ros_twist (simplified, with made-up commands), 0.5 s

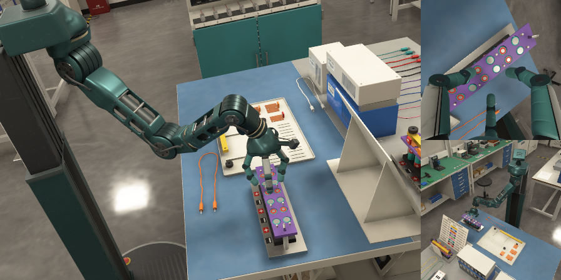R 480 -358 134, -7 -27 -96, -97 -20 13, 64, tips 0 -40 152, 35 20 152, -35 20 152. Base. Camera 202 -1139 880, 15 81 -57, 94 -29 -18

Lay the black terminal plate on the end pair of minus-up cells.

twist: {linear: {x: 0.061, y: 0.027, z: 0.016}, angular: {x: -0.51, y: 0.27, z: 0.96}}
gripper: {position: 0.028}
thumb: {thumb_x: 0.000, thumb_y: 0.028, thumb_z: -0.002}
index: {index_x: -0.024, index_y: -0.014, index_z: -0.002}
middle: {middle_x: 0.024, middle_y: -0.014, middle_z: -0.002}
cmd_vel: {linear: {x: 0.000, y: 0.000}, angular: {z: 0.000}}
